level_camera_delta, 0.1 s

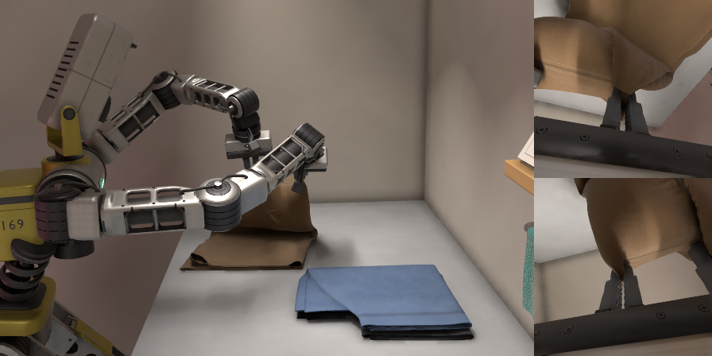R 67 397 1598, -6 57 82, -100 -4 -4, 5. L -49 406 1612, 7 95 29, -100 6 3, 8. Base. Camera 1350, -1 24 97, 100 4 0

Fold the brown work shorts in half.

R503517482504501500499 L499515486508500500497 B500500500
